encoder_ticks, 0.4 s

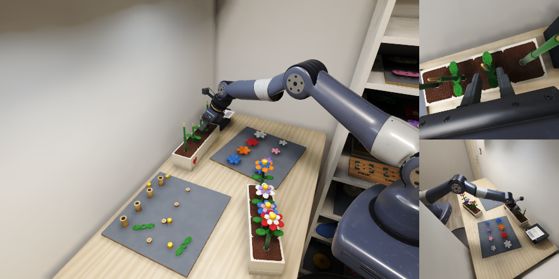R joints 3 79 30 17 45 -35, 826 6 123, 47 18 -86, 37 -93 0, 29. Torso joints 580. Base. Camera 86 654 733, 60 -56 -57, -68 -73 -1
2084,2949,2384,2246,2555,1653,29,580,0,0,2048

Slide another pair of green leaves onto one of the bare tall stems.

2069,2780,2720,2331,2426,1501,32,580,0,0,2048
